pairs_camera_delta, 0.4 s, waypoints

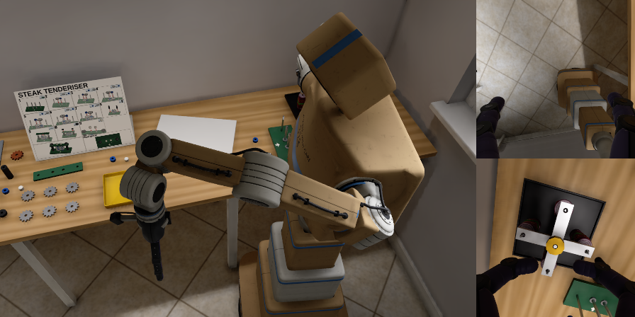R 361 -362 1803, -1 63 77, 46 69 -56, 39, tips 0 -28 130, 0 27 131. L -180 202 928, -1 64 77, -8 -77 63, 126, tips 0 75 146, 0 -74 147. Base. Camera 1336, 1 -64 -77

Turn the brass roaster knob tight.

R: position x=-4 y=+6 z=-22 rotation rx=+4.2 ry=-0.8 rz=-10.7 grip=+11 thumb thumb_x=+0 thumb_y=-5 thumb_z=+0 index index_x=+0 index_y=+5 index_z=+0 | L: position x=+0 y=+0 z=+0 rotation rx=+0.1 ry=+0.0 rz=+0.0
